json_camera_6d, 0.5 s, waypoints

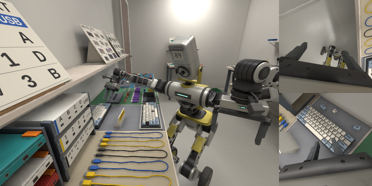R -231 41 913, -36 91 -19, -78 -18 60, 38. L 314 134 428, 3 94 35, -82 -17 54, 110. Base. Camera 1239, -4 -94 -35
{"right": {"position": [-0.231, 0.041, 0.913], "rotation": [-0.519, -0.362, -0.774, -0.776, -0.179, 0.605], "gripper": 0.038}, "left": {"position": [0.314, 0.134, 0.428], "rotation": [-0.570, 0.308, -0.762, -0.821, -0.174, 0.544], "gripper": 0.110}, "base": [0.000, 0.000, 0.000]}

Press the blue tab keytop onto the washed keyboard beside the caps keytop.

{"right": {"position": [-0.354, 0.063, 0.960], "rotation": [-0.834, -0.455, -0.312, -0.164, -0.335, 0.928], "gripper": 0.038}, "left": {"position": [0.314, 0.134, 0.428], "rotation": [-0.570, 0.308, -0.762, -0.821, -0.174, 0.544], "gripper": 0.110}, "base": [0.000, 0.000, 0.001]}
